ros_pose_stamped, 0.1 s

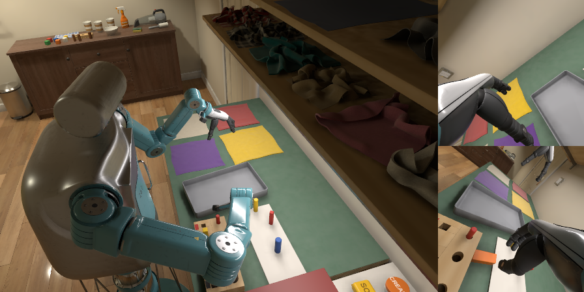R 452 6 118, 1 1 -100, 33 94 1, 34, tips 15 22 125, 21 71 125, 4 71 125. L 460 360 243, 0 -1 -100, -97 -26 0, 96, tips 15 12 123, 21 -106 124, 4 -106 125. Base. Camera 265 -756 1033, 13 79 -60, 98 -20 -6
right_pose: {position: {x: 0.4515, y: 0.0057, z: 0.1180}, orientation: {x: 0.169, y: 0.986, z: 0.003, w: 0.002}}
right_gripper: {position: 0.0336}
right_thumb: {thumb_x: 0.0152, thumb_y: 0.0224, thumb_z: 0.1246}
right_index: {index_x: 0.0212, index_y: 0.0710, index_z: 0.1253}
right_middle: {middle_x: 0.0039, middle_y: 0.0710, middle_z: 0.1249}
left_pose: {position: {x: 0.4598, y: 0.3599, z: 0.2427}, orientation: {x: 0.794, y: -0.608, z: 0.002, w: 0.002}}
left_gripper: {position: 0.0960}
left_thumb: {thumb_x: 0.0152, thumb_y: 0.0120, thumb_z: 0.1231}
left_index: {index_x: 0.0212, index_y: -0.1057, index_z: 0.1242}
left_middle: {middle_x: 0.0041, middle_y: -0.1062, middle_z: 0.1253}
base: {forward: 0.0000, left: 0.0000, turn_left: 0.000}

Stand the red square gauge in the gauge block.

right_pose: {position: {x: 0.4904, y: 0.0090, z: 0.1210}, orientation: {x: 0.238, y: 0.971, z: 0.001, w: 0.006}}
right_gripper: {position: 0.0341}
right_thumb: {thumb_x: 0.0153, thumb_y: 0.0219, thumb_z: 0.1239}
right_index: {index_x: 0.0212, index_y: 0.0711, index_z: 0.1253}
right_middle: {middle_x: 0.0039, middle_y: 0.0711, middle_z: 0.1248}
left_pose: {position: {x: 0.4595, y: 0.3596, z: 0.2430}, orientation: {x: 0.794, y: -0.608, z: 0.002, w: 0.002}}
